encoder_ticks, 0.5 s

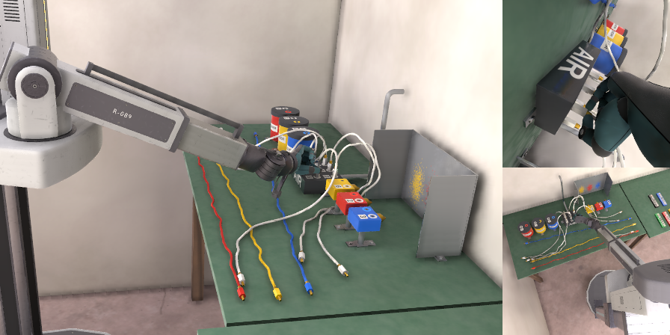R joints -25 66 158 -72 33 -19, 718 417 871, 92 32 -24, -32 95 0, 0, tips 14 38 103, 19 58 103, 7 34 82, -8 30 74, -18 32 66. Torso joints 696. Base. Camera 678 -1195 1518, -10 92 -38, 99 13 5
1760,2796,158,1230,2420,1831,0,14,38,103,19,58,103,7,34,82,-8,30,74,-18,32,66,696,0,0,2048

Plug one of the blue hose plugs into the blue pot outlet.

1753,2779,104,1263,2420,1794,9,18,28,104,18,67,105,6,36,86,-8,32,78,-18,33,70,696,0,0,2048
